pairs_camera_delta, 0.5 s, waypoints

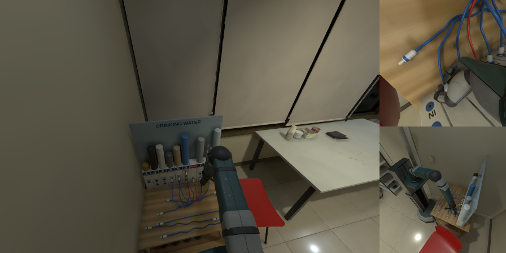R 155 447 1050, 51 23 83, -71 66 26, 7, tips 18 31 106, 18 63 108, 6 43 74. Camera 1775, 0 -84 -54

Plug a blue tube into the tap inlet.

position x=+0 y=+0 z=+0 rotation rx=+0.0 ry=-0.1 rz=+0.0 grip=-7 thumb thumb_x=+0 thumb_y=+5 thumb_z=+0 index index_x=+1 index_y=-10 index_z=-1 middle middle_x=+0 middle_y=+1 middle_z=+1
